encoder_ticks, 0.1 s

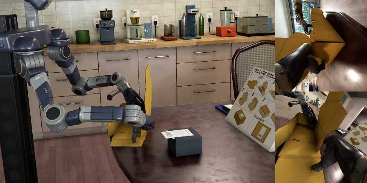R joints 46 53 -60 55 103 -81 -69, 542 -189 785, -10 42 -90, 40 85 35, 64, tips 19 -10 123, 16 96 126, 6 44 74, -10 40 66, -21 39 60. L joints 65 38 -86 100 64 -47 -83, 519 105 790, 68 -8 -73, 0 99 -11, 21, tips 14 -31 122, 20 -66 124, 4 -68 124, -12 -69 121, -28 -71 109. Torso joints 485. Base. Camera 701 -1775 1368, -10 97 -24, 99 9 -4
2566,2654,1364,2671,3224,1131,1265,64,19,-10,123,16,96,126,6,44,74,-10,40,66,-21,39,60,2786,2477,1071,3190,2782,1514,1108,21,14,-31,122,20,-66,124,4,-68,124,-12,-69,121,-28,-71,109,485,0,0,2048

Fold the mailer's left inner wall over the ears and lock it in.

2557,2636,1374,2639,3241,1129,1215,61,7,-6,123,16,96,126,6,44,74,-10,40,66,-21,39,60,2772,2484,1074,3182,2774,1509,1117,3,18,-48,117,20,-59,122,4,-65,123,-12,-66,121,-28,-68,109,484,0,0,2048
